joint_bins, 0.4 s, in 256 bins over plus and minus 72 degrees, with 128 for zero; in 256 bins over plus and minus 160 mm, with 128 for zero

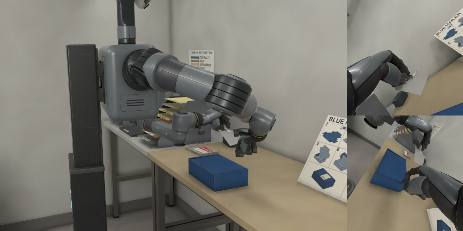R joints 42 73 -64 123 93 -35 -35, 457 -110 928, 3 13 -99, 18 98 13, 0, tips 35 77 94, 30 110 121, 6 40 65, -13 38 59. L joints 13 39 -67 120 -60 -89 87, 474 108 1012, 71 27 -65, -65 -10 -75, 0, tips 17 -43 122, 24 -54 123, 6 -50 124, -13 -49 121. Torso joints 738. Base. Camera -170 -1299 1344, 28 94 -18, 96 -29 -2

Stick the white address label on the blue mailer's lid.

128 127 128 127 127 128 128 0 128 128 128 128 128 128 128 128 128 128 128 128 127 118 116 120 116 126 131 1 127 132 129 128 127 128 128 127 129 128 128 128 129 128 128 128
